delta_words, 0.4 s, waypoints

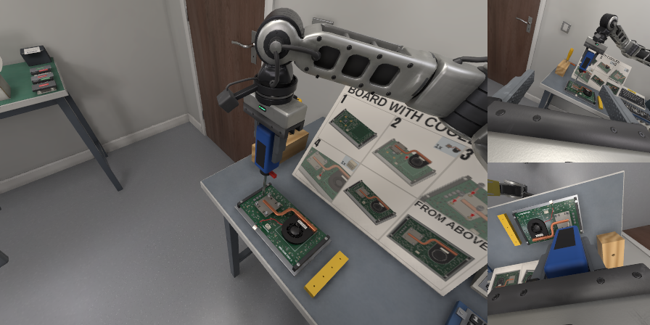R 51 295 332, 1 100 0, -61 0 79, 42. L -306 236 120, 67 7 74, 74 -18 -65, 110. Base. Head -10 45. Camera 505, 0 71 71, 100 0 0

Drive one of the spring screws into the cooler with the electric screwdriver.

R left 12 down 3 near 9 tipaway 0 close 10 L right 0 B500500500 E499500
